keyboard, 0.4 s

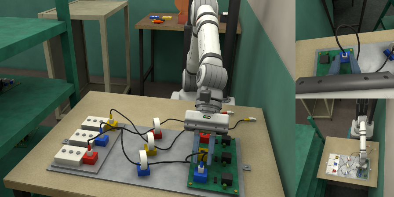R 135 458 560, -17 72 -67, -97 1 26, 23. Base. Camera 519, 0 45 89, 100 0 0

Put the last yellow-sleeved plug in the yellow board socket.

> d16 r27 w41 i7 e8 l10
